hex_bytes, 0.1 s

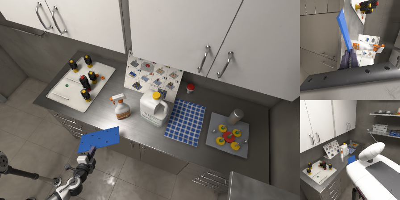R -293 979 278, 12 44 89, -18 -87 46, 4. Base. Camera 1124, 2 85 53, 100 -3 0

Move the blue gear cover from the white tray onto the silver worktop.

6D178E7FF7FB776847FF4800800800
